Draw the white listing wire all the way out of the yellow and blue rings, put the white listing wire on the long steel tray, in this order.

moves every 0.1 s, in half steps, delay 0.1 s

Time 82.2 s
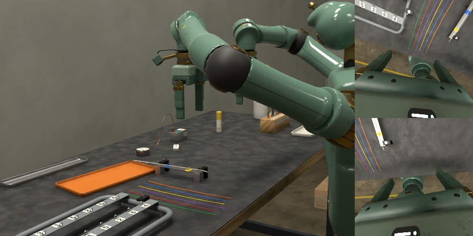C512 R553564617501600500543500590110e607518665 L506559542500600499543501590110e525523475

hold
B501501497
L501500498 B502503489
R500500500 L500500500 B504507479
B507511468
B510514458
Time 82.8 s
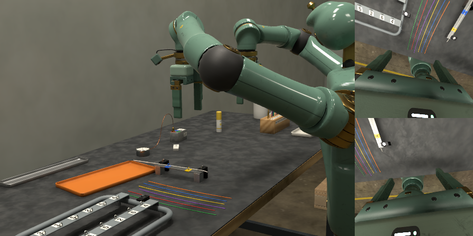C512 R555564620501600500548500588110e611518665 L504559548500600499548501588110e518523480

B512516447
B513519439
B515521433
B517523426
B518525421
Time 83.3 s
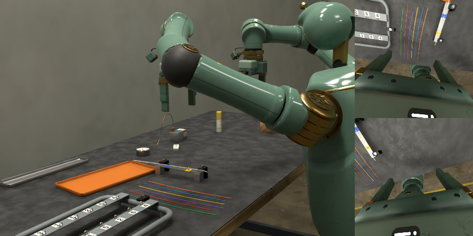C512 R564564632501600500566500575110e628518663 L497559573500600499566501575110e497523504

B519526418
B520526416
B519526417
B518525419
B518524422
